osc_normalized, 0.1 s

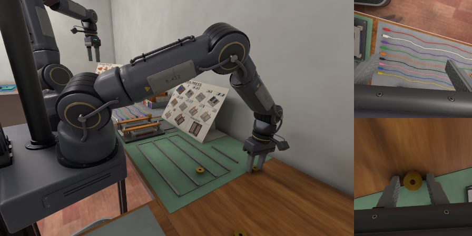R 545 -454 14, 0 0 -100, -92 38 0, 44. L 321 480 365, 0 0 -100, 0 100 0, 110. Base. Camera -60 -624 408, 66 66 -35, 72 -69 4

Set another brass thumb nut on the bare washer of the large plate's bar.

[0.000, 0.000, 0.000, 0.000, 0.000, 0.000, 0.55, 0.000, 0.000, 0.000, 0.000, 0.000, 0.000, -1.00, 0.000, 0.000, 0.000]
